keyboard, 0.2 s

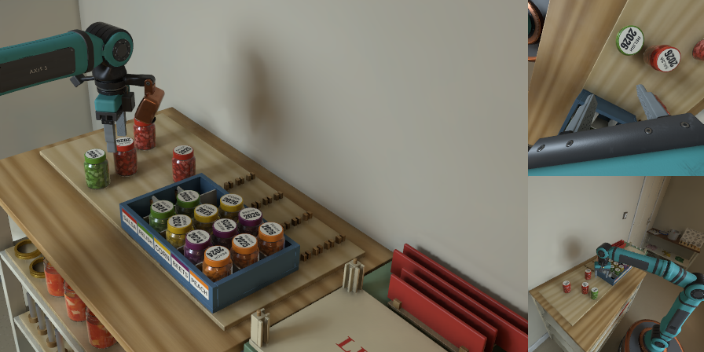R -311 777 1400, 1 100 0, 11 0 99, 68. Camera 946, 2 53 85, 100 -3 0

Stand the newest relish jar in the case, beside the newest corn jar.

> a32 f17 w25
